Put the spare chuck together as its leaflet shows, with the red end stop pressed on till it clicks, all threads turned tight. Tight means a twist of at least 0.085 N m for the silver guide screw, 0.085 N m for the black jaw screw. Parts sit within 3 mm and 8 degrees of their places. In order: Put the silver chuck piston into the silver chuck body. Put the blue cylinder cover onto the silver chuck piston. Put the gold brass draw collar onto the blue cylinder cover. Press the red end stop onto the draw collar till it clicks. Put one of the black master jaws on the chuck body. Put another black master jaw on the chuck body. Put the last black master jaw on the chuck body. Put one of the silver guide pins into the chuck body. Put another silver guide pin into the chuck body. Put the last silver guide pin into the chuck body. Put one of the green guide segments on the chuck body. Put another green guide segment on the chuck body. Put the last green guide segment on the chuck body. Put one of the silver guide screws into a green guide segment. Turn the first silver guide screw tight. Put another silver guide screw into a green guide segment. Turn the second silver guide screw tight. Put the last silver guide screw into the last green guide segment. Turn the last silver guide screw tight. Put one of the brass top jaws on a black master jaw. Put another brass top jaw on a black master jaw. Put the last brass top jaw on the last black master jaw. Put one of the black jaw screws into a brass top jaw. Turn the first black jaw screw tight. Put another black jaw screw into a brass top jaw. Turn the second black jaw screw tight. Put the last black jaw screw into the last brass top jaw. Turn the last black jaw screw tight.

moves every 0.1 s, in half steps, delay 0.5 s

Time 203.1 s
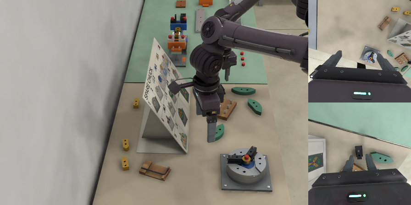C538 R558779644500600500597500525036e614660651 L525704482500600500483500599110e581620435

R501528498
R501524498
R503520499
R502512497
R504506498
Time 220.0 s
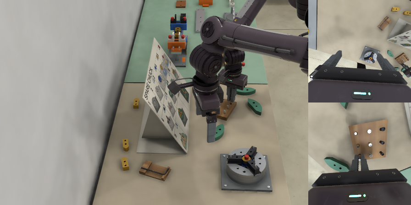C538 R565783616500600500415500553007e606661650 L525704482500600500483500599110e581620435

R494480399
R495482397
R494480394
R494480394
R496482395
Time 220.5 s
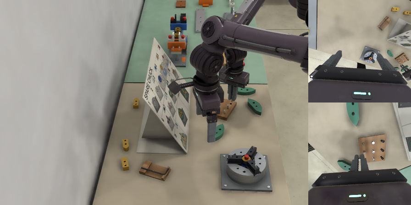C538 R563773599500600500415500553007e600662649 L525704482500600500483500599110e581620435

R496482395
R493480396
R493480396
R496480395e426492396
R497486401e436482395
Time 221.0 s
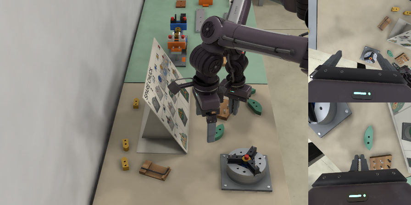C538 R560768570500600500415500553007e573666635 L525704482500600500483500599110e581620435

R495492411e456494405
R496508431e474510429
R499522454
R501534477
R500538493
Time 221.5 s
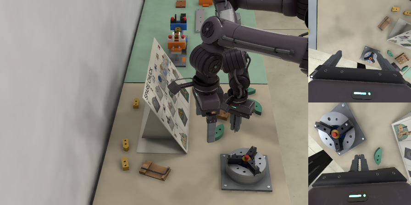C538 R557763541500600500415500553007e552667609 L525704482500600500483500599110e581620435

R502530501
R502518501
hold
R503500499
hold
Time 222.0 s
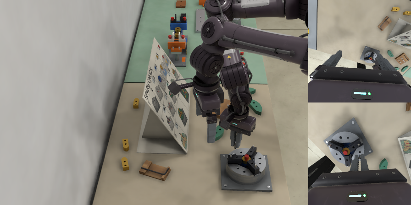C538 R556769530500600500415500553007e548670597 L525704482500600500483500599110e581620435

hold
hold
hold
hold
R503500502
hold
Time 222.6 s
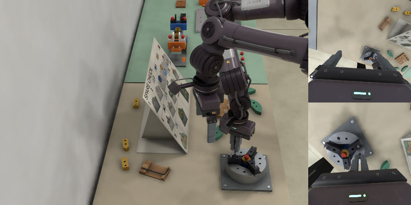C538 R556772530500600500415500553007e548673596 L525704482500600500483500599110e581620435

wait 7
R501500498
R501504498
R500506500
R500508500
R502508501
R503508499
R503510499
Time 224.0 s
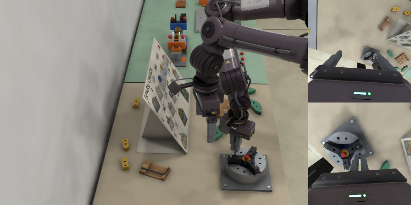C538 R556773530500600500415500553007e548673596 L525704482500600500483500599110e581620435

R502510501
R500508500
hold
hold
R503500499502500501510
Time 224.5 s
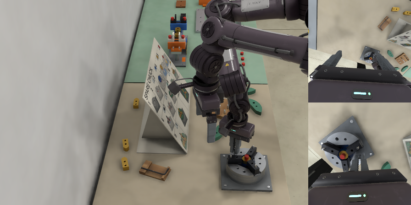C538 R556776530500600500415500553007e549675596 L525704482500600500483500599110e581620435

hold
hold
hold
hold
R502498501
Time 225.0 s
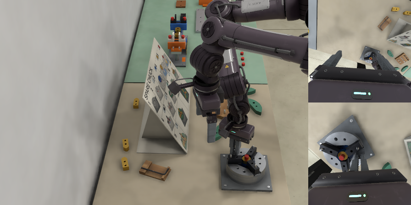C538 R556777530500600500415500553007e549675596 L525704482500600500483500599110e581620435

hold
R503492499
R503488499
R502478501
R502468501
R501462506
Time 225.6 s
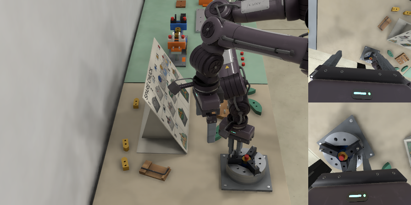C538 R556777530500600501415499553017e548675595 L525704482500600500483500599110e581620435

R503460514500500500507
R505470534
R503482554
R505496577
R506506591
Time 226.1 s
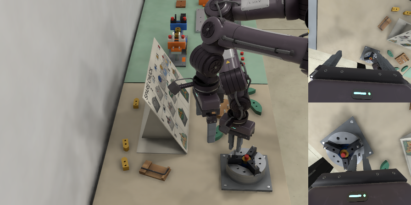C538 R556771530500600501415499553017e548673596 L525704482500600500483500599110e581620435

R506510599e550486593
R508512600e560486593
R506512599e569488589
R508512600e576486582
R508512600500500500500
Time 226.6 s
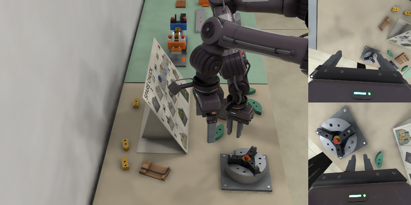C538 R557766544500600501415499553024e552668609 L525704482500600500483500599110e581620435

R506512599
R506512599
R506512599
R506514591
R505518581
